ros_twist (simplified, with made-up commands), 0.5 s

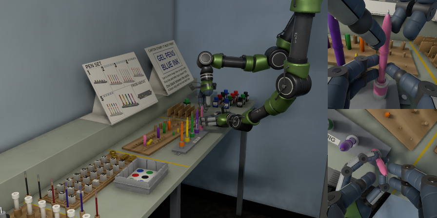R 524 17 987, 15 -16 -98, 61 -76 22, 17, tips 0 -18 146, 12 17 147, -12 16 147. L 530 19 925, 98 -1 -17, -1 -100 0, 6, tips 0 12 146, 12 -11 147, -12 -11 147. Base. Camera -95 1711 1545, 42 -85 -30, -90 -44 0

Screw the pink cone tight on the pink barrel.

right_twist: {linear: {x: 0.001, y: -0.002, z: -0.001}, angular: {x: -0.05, y: -0.06, z: 0.37}}
right_gripper: {position: 0.018}
right_thumb: {thumb_x: 0.000, thumb_y: 0.000, thumb_z: 0.000}
right_index: {index_x: 0.000, index_y: 0.000, index_z: 0.000}
right_middle: {middle_x: 0.000, middle_y: 0.000, middle_z: 0.000}
left_twist: {linear: {x: 0.000, y: 0.000, z: 0.000}, angular: {x: 0.00, y: 0.00, z: 0.00}}
left_gripper: {position: 0.000}
left_thumb: {thumb_x: 0.000, thumb_y: 0.000, thumb_z: 0.000}
left_index: {index_x: 0.000, index_y: 0.000, index_z: 0.000}
left_middle: {middle_x: 0.000, middle_y: 0.000, middle_z: 0.000}
cmd_vel: {linear: {x: 0.000, y: 0.000}, angular: {z: 0.000}}
